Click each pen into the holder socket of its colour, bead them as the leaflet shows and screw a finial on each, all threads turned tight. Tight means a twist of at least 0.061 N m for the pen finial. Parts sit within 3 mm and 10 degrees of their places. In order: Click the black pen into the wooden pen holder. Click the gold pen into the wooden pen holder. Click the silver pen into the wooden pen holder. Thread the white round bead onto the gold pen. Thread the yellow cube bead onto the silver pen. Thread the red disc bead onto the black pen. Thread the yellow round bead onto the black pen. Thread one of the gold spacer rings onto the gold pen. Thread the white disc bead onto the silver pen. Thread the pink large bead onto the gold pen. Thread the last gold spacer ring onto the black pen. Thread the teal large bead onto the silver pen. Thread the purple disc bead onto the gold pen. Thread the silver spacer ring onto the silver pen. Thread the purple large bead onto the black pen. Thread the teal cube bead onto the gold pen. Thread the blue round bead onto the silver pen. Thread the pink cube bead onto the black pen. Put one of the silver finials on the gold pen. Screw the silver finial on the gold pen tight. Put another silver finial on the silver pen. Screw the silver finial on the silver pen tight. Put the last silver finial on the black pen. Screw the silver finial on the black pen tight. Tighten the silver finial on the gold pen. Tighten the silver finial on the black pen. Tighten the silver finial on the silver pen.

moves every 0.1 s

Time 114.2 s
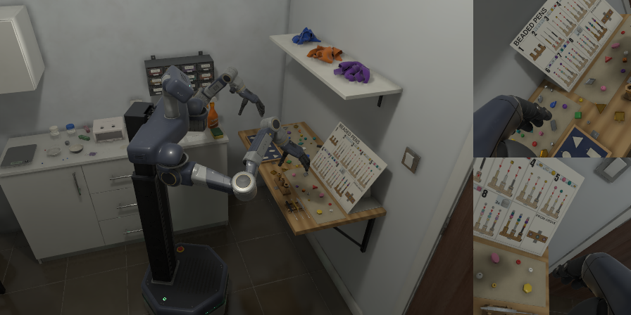C535 R563740578500600500599500489096t515488623i521606624m504606625r487607622l472604602e507720515 L517725673500600500401500511096t515512623i521394624m504394625r487393622l472396602e448723718

R499499499 L499499499
Lm500502500
Li498500500m500519499r500511501l500502501
Li496500500m500544485r500542494l502524507
Li495500500m501556462r502564467l506554496
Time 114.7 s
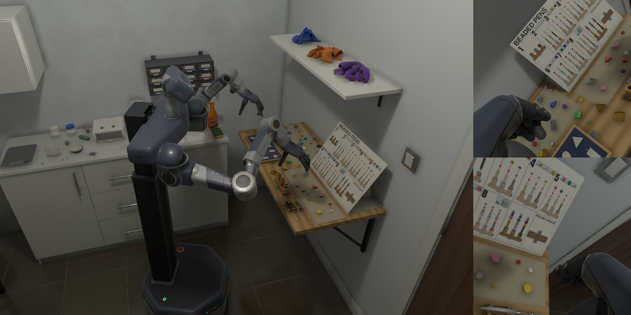C535 R563740578500600500599500489096t515488623i521606624m504606625r487607622l472604602e507720515 L517725673500600500401500511087t515512623i518395624m504426618r487421620l473410608e448723718

Lm502542456r503552448l507562468
Li498500500m502519468r502524453l504539454
hold
Lm501501494r500500493l500499484
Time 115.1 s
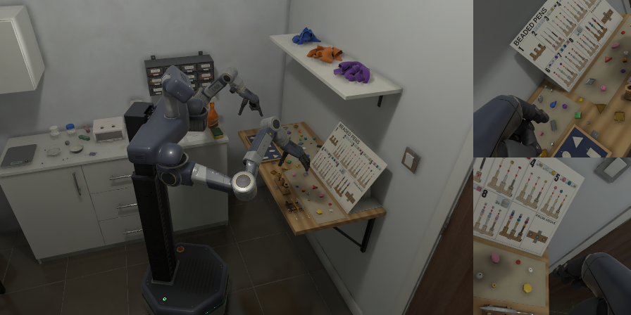C535 R563740578500600500599500489096t515488623i521606624m504606625r487607622l472604602e507720515 L517725673500600500401500511072t515512623i516395624m506457579r490460568l478461564e448723718

Lm500500495r500500498
Rm500498500 Lr500500498l501501497
Ri498500500m500481499r500489501l500498501 Ll501500498
Ri496500500m500456485r500458494l502476507
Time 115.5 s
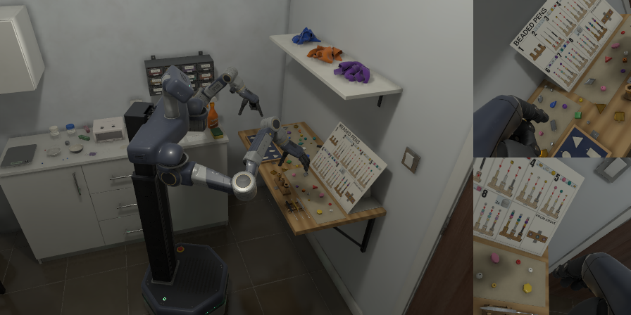C535 R563740578500600500599500489096t515488623i520606624m504595625r487600622l472603603e507720515 L517725673500600500401500511072t515512623i516394624m506456574r490460566l479461560e448723718

Ri495500500m502444462r502436467l506446496
Rm502458456r503448447l507438468
Ri498500500m502481468r502475456l504461454
Rl502488462
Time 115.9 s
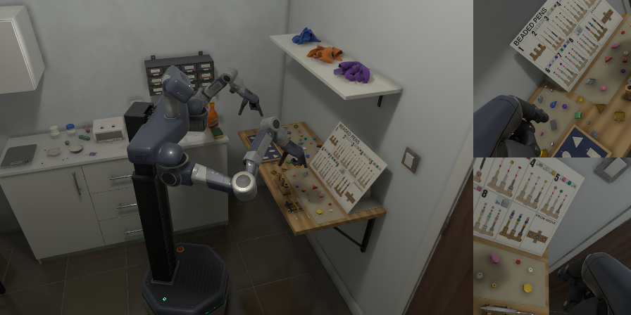C535 R563740578500600500599500489071t515488623i516604624m506544580r490539572l478538570e507720515 L517725673500600500401500511072t515512623i516394624m506456574r490460566l479461560e448723718

Rm500499493
Rt500501500i499499500m500500495r500501495l501501494 Lt500499500i500501500
R495501495501500499500t500509501i499491501 L500502496500501500500t500491501i500509501
R490502488502500498500t500513501i500489501l500500499 L504507491500503500500t500489501i500511501
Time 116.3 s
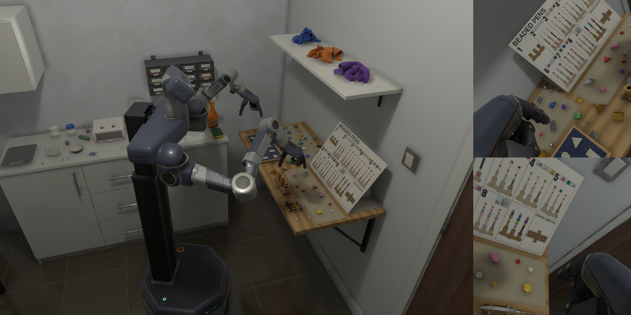C535 R562741577501600501599499489063t515493624i515599625m506544574r490540567l479539560e506721514 L518726672500600500401500512064t515507624i516400625m506456574r490460566l479461560e448723718

R483504478505499497500t500515501i500485501 L509513485500507500500t500486500i499515497
R477507469508499495500t500513500i500487500 L514518479500510499500t500488495i500514490
R471509462510498493500t500513500i500487500e469531453 L517523474501513499500t500487487i501515483
R467510458511498492500t500514500i500488500e457538449 L518526472501516499500t500488484i501511486
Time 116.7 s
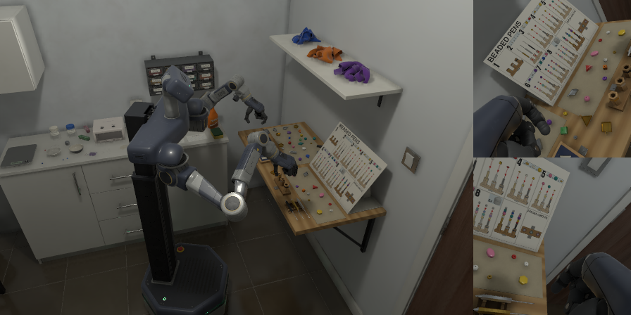C535 R552744563510599513599491491038t515510624i515583625m506544574r490540566l479539560e497731497 L525735663500600500404500529036t515490616i516421612m506456574r490460566l479461560e455728717

R465511456513497491500t500513500i500488500e445545453 L519526471500517500500t501490487i501510492
R465511456513497490500t500510500i500488500e434552461 L520526472500517500500t501487493i501510498
R465511456513498491500t500509500i500488500e425555473 L519526473500515499500i500505500
R465511457513498491500t500508500i500490500e418556489 L517524475500513499500t501496499i501505500
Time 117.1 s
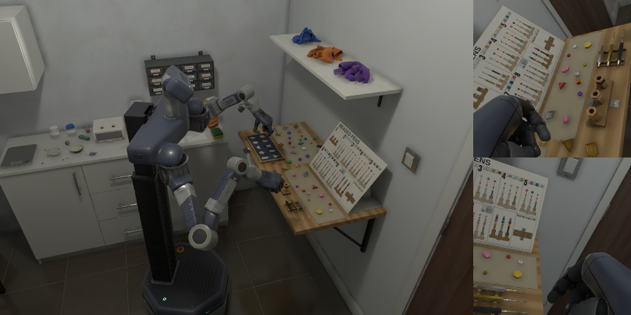C535 R538749545523592533597479492018t515523624i515568625m506543574r490540566l479539560e469753480 L534747651500600500414499551018t517476606i517430608m506456574r490460566l479461560e466736714

R467511459512498491500t500509500i500495500e419553504 L514519479500511499500i500503500
R470510462510498493500t500503500i500496500e429545517 L510514485499507499500t500501500
R476507469507498495500t500504500i500498500e448533522 L505508492499503499500t500499500
R483505479505499496500t500503499i500495499r500500499e466520519 Lt500496500
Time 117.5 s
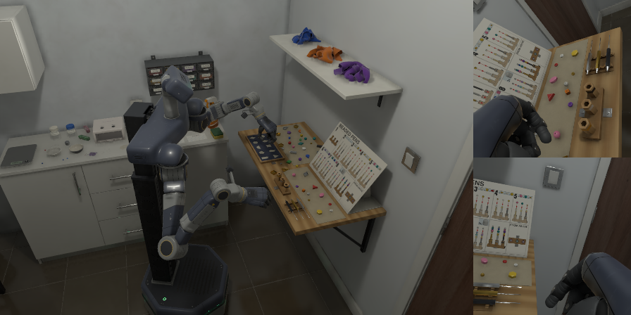C535 R527752530531583546595469491010t515529625i515564626m506543574r490540566l479539560e438773485 L538753645500600500419500559017t517476606i517433608m506457574r490460566l479461560e472739711

R490504488t500509497i501490497m500500498r500500497l500500498e482510511 L500500500t500499500i500501500
R496502495t500501500i500501500m500500501r500500499l501500500e495503503 L500499501500500500500t500497499i501504499m500500499r500500499l500500499
R499500498m500500501r500500501 Lt500498500i500501500m500500501r500500501
Ri499506502l500500501 L499500500t500497499i500503499m500500499r500500499
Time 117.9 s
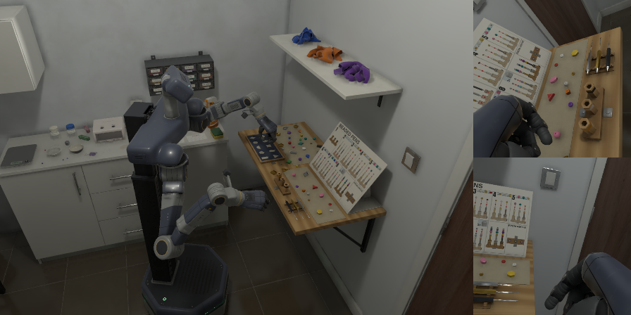C535 R525753528532582547595469490007t515531624i516562625m506543575r490540566l479539559e433776488 L538753645500600500419500559012t517473606i518435607m506457574r490460566l479461559e472740711

Rr500500501 Lt500499501i499498501m500500501r500500501
hold
L498499500
R498500500 L498498500
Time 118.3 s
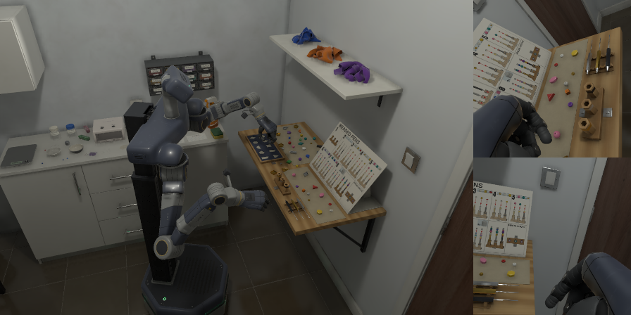C535 R525753528532582547595469490008t515530624i515563626m506544575r490540566l478539559e433776488 L538753645500600500419500559012t517472607i517433608m506457574r490460566l479461559e472740711

hold
L498499500
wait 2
B501500501
B504499510
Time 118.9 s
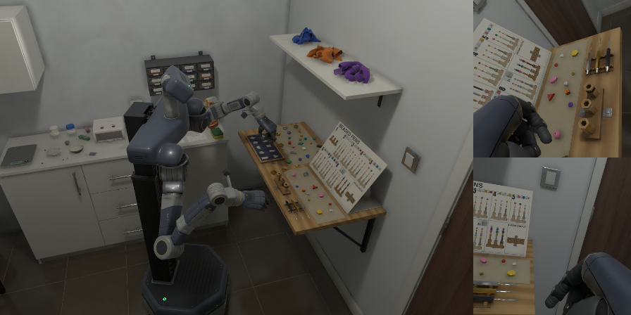C535 R525753528532582547595469490008t515530624i515563626m506544575r490540566l478539559e433776488 L538752645500600500419500559013t517472607i517433608m506457574r490460566l479461559e472740711

B511498525
R500500500 B518497540
B524496553
B528496562
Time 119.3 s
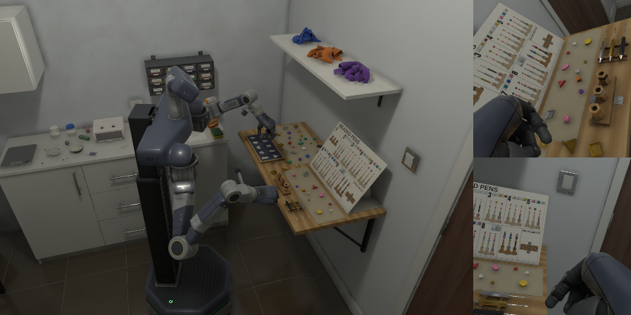C535 R538753538526582550595469501008t515530624i515563626m506544575r490540566l478539559e452776488 L538752656500600500413500549013t517472607i517433608m506457574r490460566l479461559e465739714

B531496566
B531495567
B528495563
B524496555
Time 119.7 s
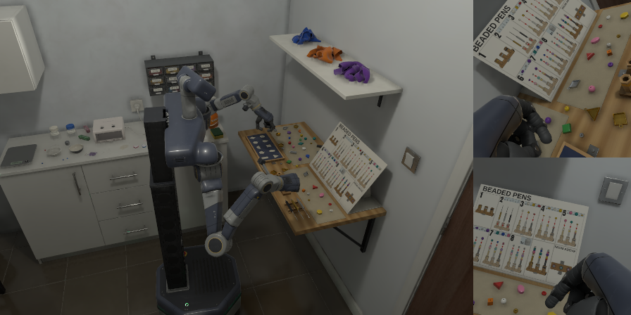C535 R561753560515583554593469520008t515530624i515563626m506544575r490540566l478539559e485776494 L537753675500600500405500531013t517473607i517433608m506457574r490460566l479461559e453740717

B519497543
B513498529
B506499513
hold
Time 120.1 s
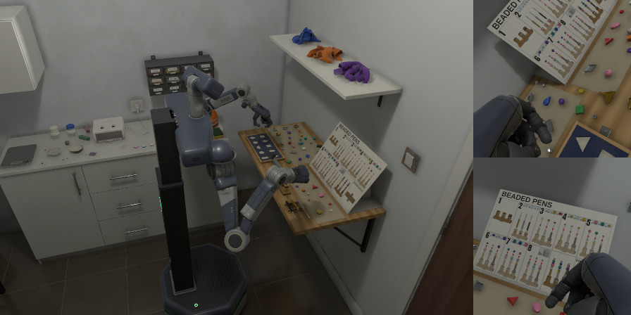C535 R569753572510583555591469529008t515530624i515563626m506544575r490540566l478539559e500776499 L534753685500600500402500522013t517473607i517433608m506457574r490460566l479461559e446740718

hold
hold
hold
hold
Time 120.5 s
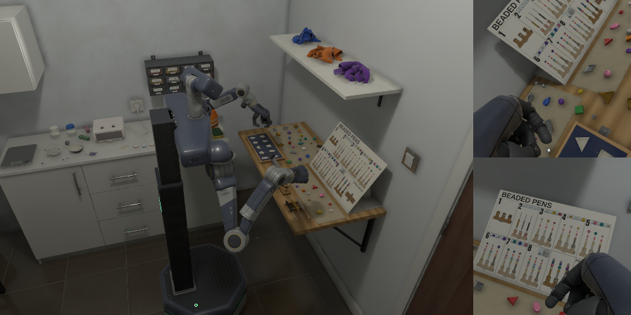C535 R568753571511582556591469529008t515530624i515563626m506544575r490540566l478539559e500776499 L534752684500600500402500522013t517473607i517433608m506457574r490460566l479461559e447740718

R499506497
R496512494
R495520490
R494528487
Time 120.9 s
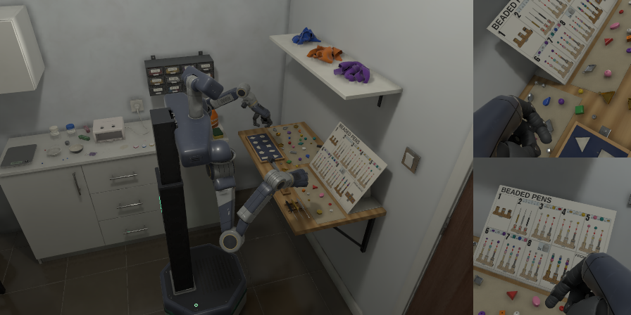C535 R568758569510582556591469529008t515530624i515563626m506544575r490540566l478539559e493781503 L534752684500600500402500522013t517473607i517433608m506457574r490460566l479461559e447740718

R494535484e466530546
R493539483e470533569
R493541483e478526580
R493541485e487515576
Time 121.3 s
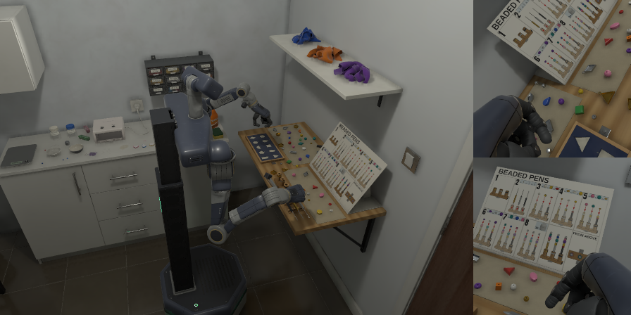C535 R565775562511582556591469528008t515530624i515563626m506544575r490540566l478539559e480794531 L534752684500600500402500522013t517473607i517433608m506457574r490460566l479461559e447739718

R494538492e492505562
R496533500e493500544
R499524504
R500516506
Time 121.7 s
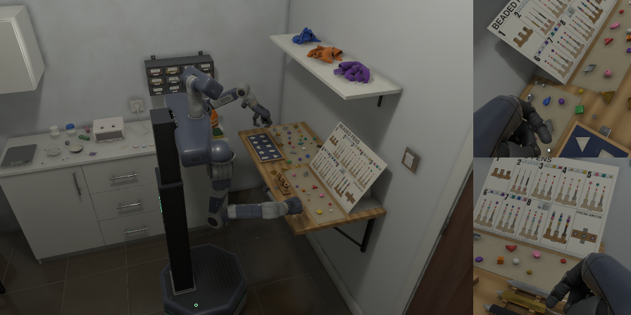C535 R564789561511582556591469529008t515530624i515563626m506544575r490540566l478539559e477795552 L534752684500600500402500522013t517473607i517433608m506457574r490460566l479461559e447740718

R500507503
hold
hold
hold
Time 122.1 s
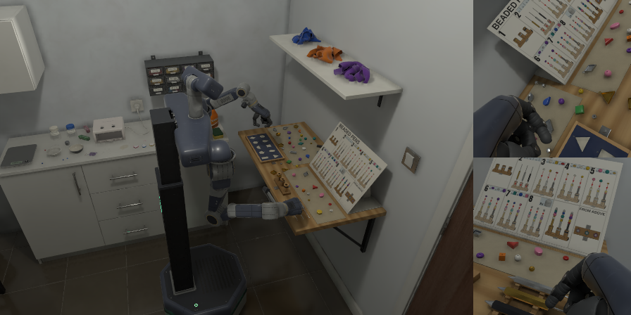C535 R564791562511582556591469529008t515530624i515563626m506544575r490540566l478539559e476794555 L534752684500600500402500522013t517473607i517433608m506457574r490460566l479461559e447740718

R500503500
R500506501500501500500
R500510503
R500511505500501500500
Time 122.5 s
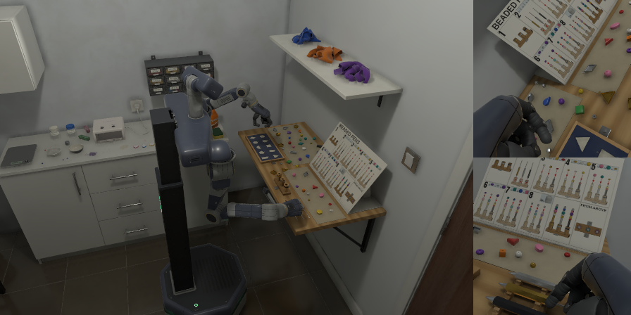C535 R564795564511582555591469528008t515530624i515563626m506544575r490540566l478539559e475794557 L534752684500600500402500522013t517473607i517433608m506457574r490460566l479461559e447740718

R500510505
R500507503
R500503501
hold
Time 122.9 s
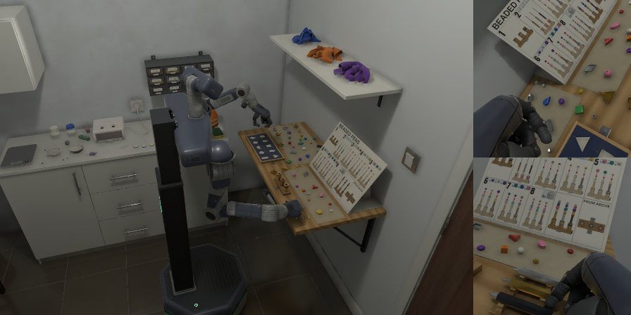C535 R565797565511583555591469527008t515530624i515563626m506544575r490540566l478539559e474793561 L534752684500600500402500522013t517473607i517433608m506457574r490460566l479461559e447740718

hold
R500500500t500504500i501494500
R500500501t500505500
Rt500505500i501493500
Rt500505500i501493500
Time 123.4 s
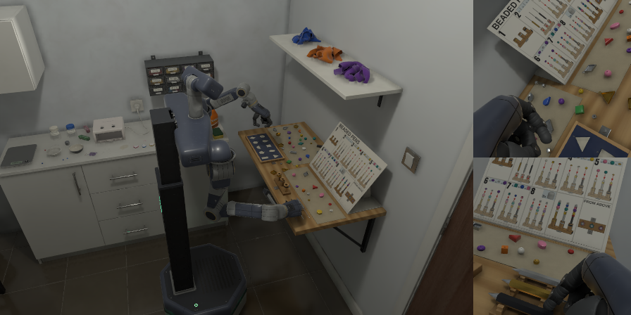C535 R565797566511583555591469527002t515534625i516558626m506544575r490540566l478539559e474793561 L534752684500600500402500522013t517473607i517433608m506457574r490460566l479461559e447740718

Rt500503499i500495498
Rt501508497i501490496m500500498r500501498l501500499
Rt501513495i502486493m500500497r500500497l501500497
Rt502515495i503486494m500500497
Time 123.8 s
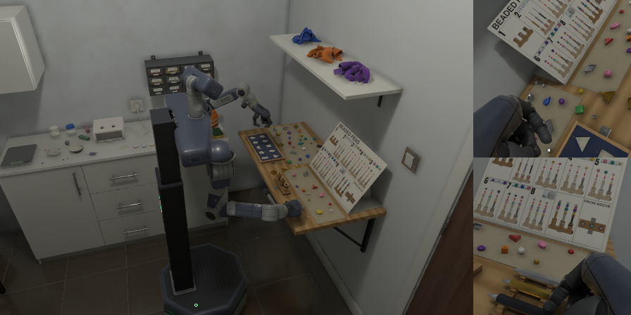C535 R565797566511583555591469527000t515535624i516556625m506544572r490540564l479539558e474793561 L534752684500600500402500522013t517473607i517433608m506457574r490460566l479461559e447740718

Rm500500497r500500497
Ri502486495m500500497r500500497l501500498
R500498499m500500497l501501498
R500492500m500500497r500500497l501501498
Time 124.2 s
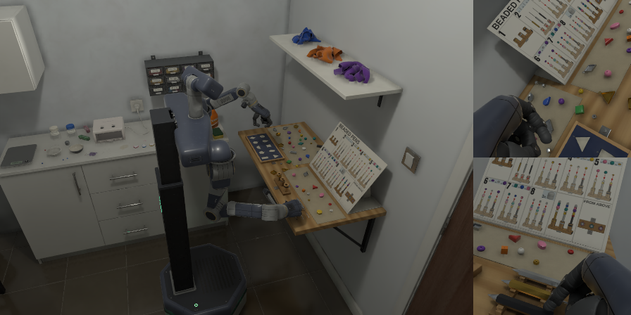C535 R565797566511583555591469527000t515535624i516556625m506544569r490540561l479540555e474793560 L534752684500600500402500522013t517473607i517433608m506457574r490460566l479461559e447740718

R499484500m500500497l500500498
R498478501498499498500
R499475504496497495500m500500497r500501497l500500498
R498478508493494492500
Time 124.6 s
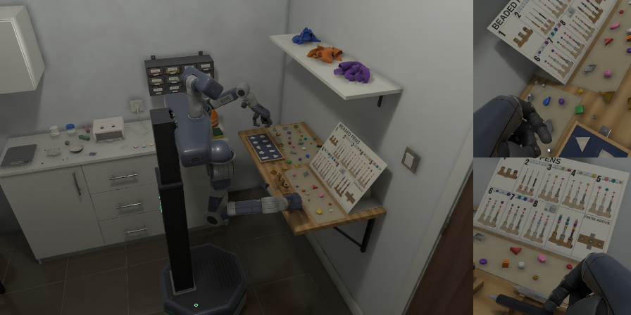C535 R565787567514585552589466532000t515535624i516556625m506544566r490540558l479540553e475794554 L534752684500600500402500522013t517473607i517433608m506457574r490460566l479461559e447740718

R497482511491492489500
R497486512490492488500m500501498r500501499l500501499
R497489513489492488500
R497490513489492488500
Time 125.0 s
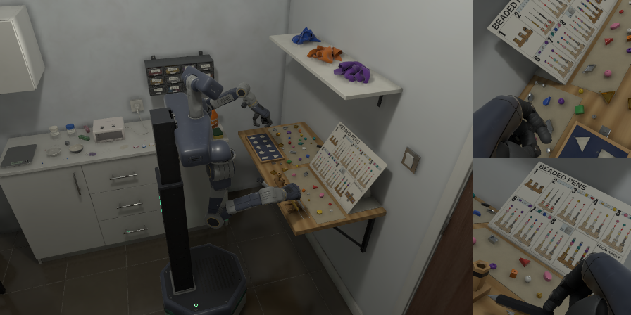C535 R564782573523589540577458549000t515535624i516556625m506545564r490541557l478541552e475795552 L534752684500600500402500522013t517473607i517433608m506457574r490460566l479461559e447740718

R497491513490492488500t501514495m500500499r499501499l500501499
R497492513490491488500
R497492512490491488500
R497492512490492489500
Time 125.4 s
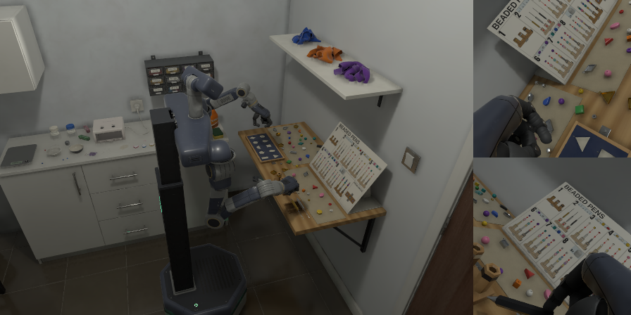C535 R564778578535589529561454565000t515536624i516557626m506545563r490542556l478542551e475795551 L534752684500600500402500522013t517473607i517433608m506457574r490460566l479461559e447740718

R497492512490492489500
R497493511489492488500
R497493511489492488500
R496493512490492488500
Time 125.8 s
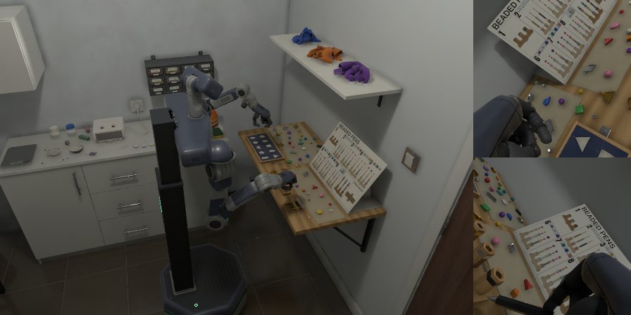C535 R563775583548586520544457579000t515536624i516557626m506545563r490542556l478542551e475795549 L534752684500600500402500522013t517473607i517433608m506457574r490460566l479461559e447740718

R496493512490491488500
R497493511490492488500
R497493511489492489500
R497493511489492489500
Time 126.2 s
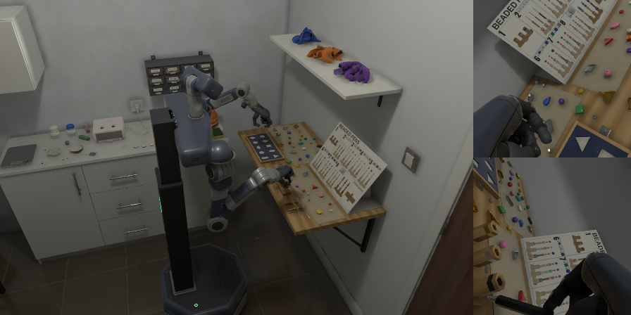C535 R562772589560579513526465590000t515536624i516557626m506545563r490542556l478542551e476795546 L534752684500600500402500522013t517473607i517433608m506457574r490460566l479461559e447740718

R497493511490492488500
R497493512490491488500
R496492512490491488500
R497492511490492488500
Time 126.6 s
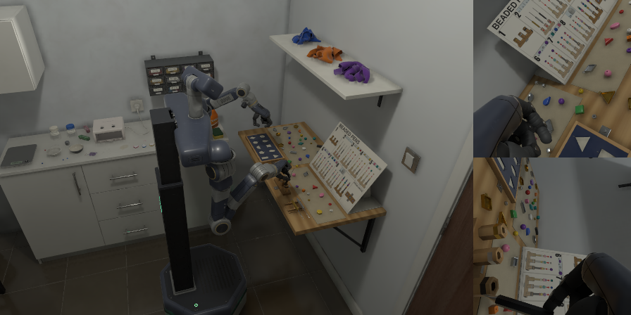C535 R562768594573568510509476597000t515536624i516557626m506545563r490542556l478542551e480795542 L534752684500600500402500522013t517473607i517433608m506457574r490460566l479461559e447740718

R497492512490492489500e521498478
R497492513489492489500e528496474
R497492513489492488500e528495478
R497492514491492489500
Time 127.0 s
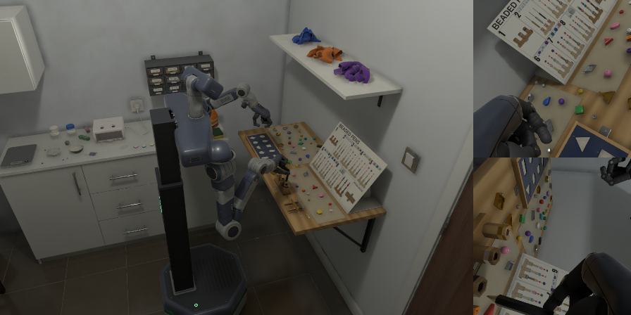C535 R561764600582556509494493600000t515536624i516557626m506545563r490542556l478542551e490794532 L534752684500600500402500522013t517473607i517433608m506457574r490460566l479461559e447740718

R497495513492493491500
R498502509495496494500
R498508505498498497500
R498507502
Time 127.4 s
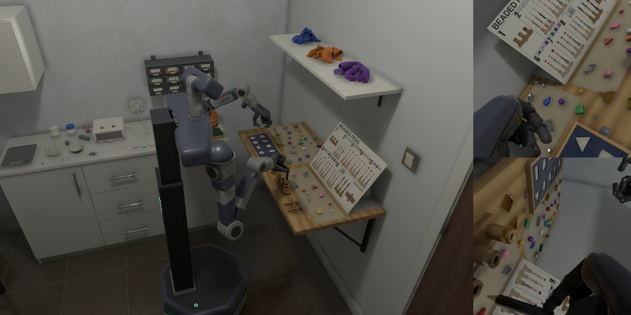C535 R561766604586550510488500599000t515536624i516557626m506545563r490542556l478542551e492793531 L534752684500600500402500522013t517473607i517433608m506457574r490460566l479461559e447740718

hold
hold
hold
hold
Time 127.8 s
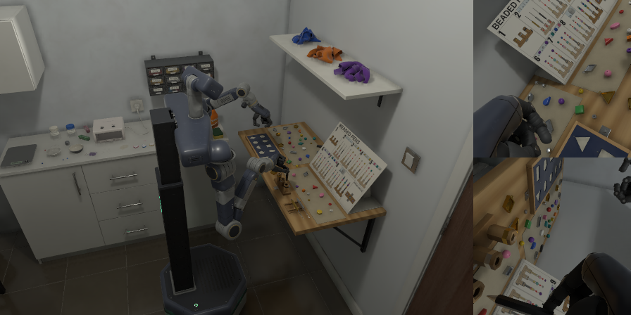C535 R561766604586550510488500599000t515536624i516557626m506545563r490542556l478542551e491794532 L534752684500600500402500522013t517473607i517433608m506457574r490460566l479461559e447740718

R499500498500499500500
R499501497500497500500
R499502497501496500500
R499503497502495500500
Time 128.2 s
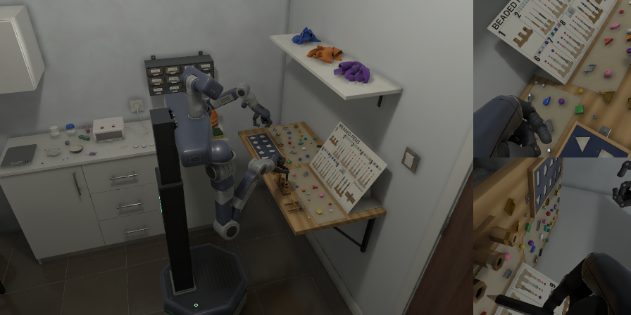C535 R561767604585550515484499599000t515536624i516557626m506545563r490542556l478542551e488794533 L534752684500600500402500522013t517473607i517433608m506457574r490460566l479461559e447740718

R499503496502494500500
R499502497502495499500e487501507
R499502497501496499500e491501507
R500502497501497500500e491501511
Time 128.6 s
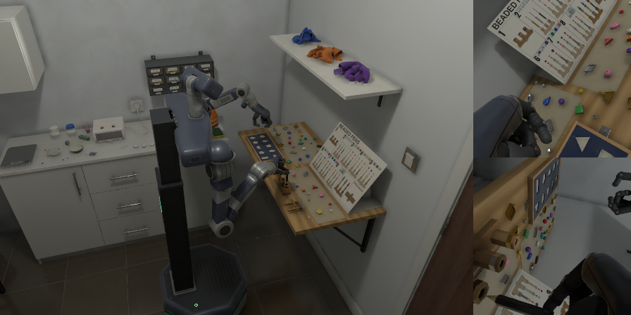C535 R560768603584549522476497597000t515536624i516557626m506545563r490542556l478542551e482795537 L534752684500600500402500522013t517473607i517433608m506457574r490460566l479461559e447740718

R500503498e483501528
R499507499e473499542
R498509500e474497539
R497510500e480496527
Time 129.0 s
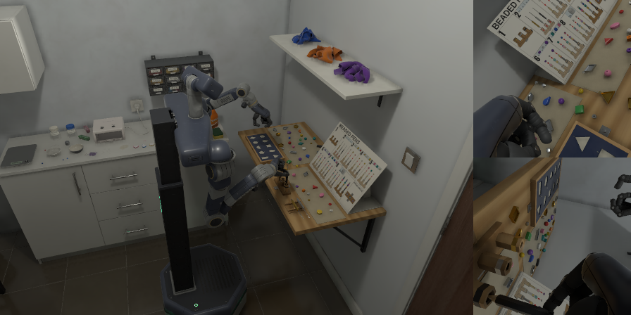C535 R560771604584549523476496597000t515536624i516557626m506545563r490542556l478542551e472794552 L534752684500600500402500522013t517473607i517433608m506457574r490460566l479461559e447740718

R499507498e486496518
R499507498e489496513
R499507498e490496510
R499507499e492496509
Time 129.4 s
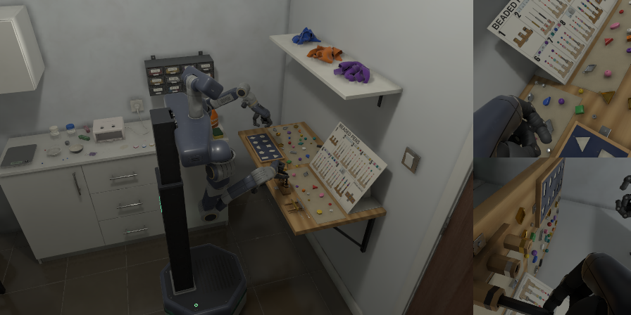C535 R560774603584549523476496597000t515536624i516557626m506545563r490542556l478542551e466792559 L534752684500600500402500522013t517473607i517433608m506457574r490460566l479461559e447739718

R499504499t501512496i503484494r500501499
hold
hold
hold
hold
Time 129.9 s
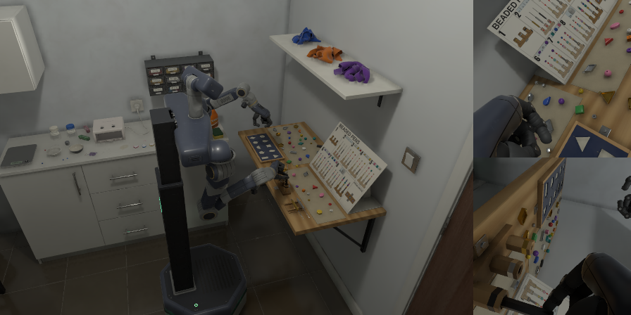C535 R560775603584549523476496597000t515536624i517557626m506545563r490543556l478542551e465792560 L534752684500600500402500522013t517473607i517433608m506457574r490460566l479461559e447740718

R500500498
hold
hold
hold
